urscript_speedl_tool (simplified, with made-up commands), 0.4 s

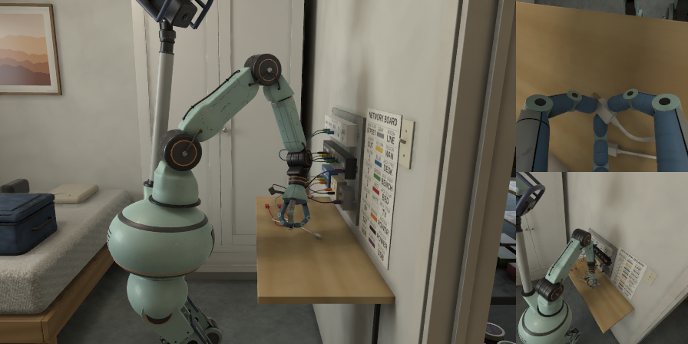R 121 495 1267, -13 87 -47, 24 48 84, 15, tips 0 -15 131, 15 8 131, -13 5 130. Base. Camera 1344, 0 23 97, 100 -1 0

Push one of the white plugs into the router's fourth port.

speedl(in_tool([0.000, 0.000, 0.000, 0.00, 0.00, 0.00]), a=5)
rq_move(255)
set_thumb([0.000, 0.000, 0.000])
set_index([0.000, 0.000, 0.000])
set_middle([0.000, 0.000, 0.000])
set_base([0.000, 0.000, 0.000])
